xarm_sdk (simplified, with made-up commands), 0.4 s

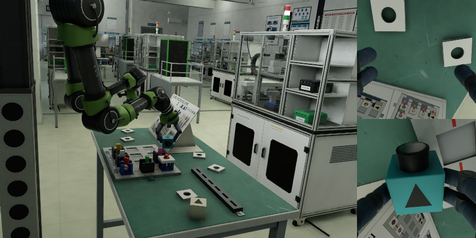R 512 79 82, 6 19 -98, -96 27 -1, 46, tips 0 -32 145, 12 32 146, -12 32 147. L 406 412 128, 0 0 -100, -17 98 0, 85, tips 0 51 146, 12 -51 146, -12 -51 147. Base. Camera 16 -1213 530, 38 89 -24, 93 -37 7
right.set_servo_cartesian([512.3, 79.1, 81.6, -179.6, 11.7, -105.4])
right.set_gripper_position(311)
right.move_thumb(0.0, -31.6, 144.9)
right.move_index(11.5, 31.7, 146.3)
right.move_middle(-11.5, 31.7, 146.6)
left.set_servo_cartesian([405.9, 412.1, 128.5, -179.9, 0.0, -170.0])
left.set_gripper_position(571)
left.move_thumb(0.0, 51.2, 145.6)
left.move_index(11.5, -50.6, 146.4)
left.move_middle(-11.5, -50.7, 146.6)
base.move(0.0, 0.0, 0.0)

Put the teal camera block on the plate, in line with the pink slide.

right.set_servo_cartesian([454.6, 162.5, 73.6, -180.2, 12.0, -91.6])
right.set_gripper_position(212)
right.move_thumb(0.0, -14.4, 140.1)
right.move_index(11.5, 15.0, 142.5)
right.move_middle(-11.5, 15.0, 142.7)
left.set_servo_cartesian([405.9, 412.4, 128.3, -179.9, 0.1, -170.0])
left.set_gripper_position(570)
left.move_thumb(0.0, 51.4, 145.6)
left.move_index(11.5, -50.0, 147.0)
left.move_middle(-11.5, -50.1, 147.0)
base.move(0.1, 0.0, 0.0)
